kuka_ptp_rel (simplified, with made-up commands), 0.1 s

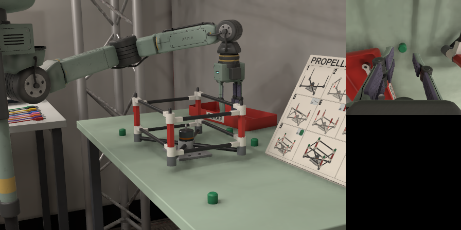R joints -9 101 84 70 -98 -99 41, 779 -272 84, 0 0 -100, -97 22 0, 36. Torso joints 578. Base. Camera -239 -1395 389, 57 80 -21, 81 -58 -3

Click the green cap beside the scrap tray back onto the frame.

PTP_REL {A1 -0.10, A2 -0.64, A3 0.19, A4 0.47, A5 0.49, A6 0.43, A7 -0.26}
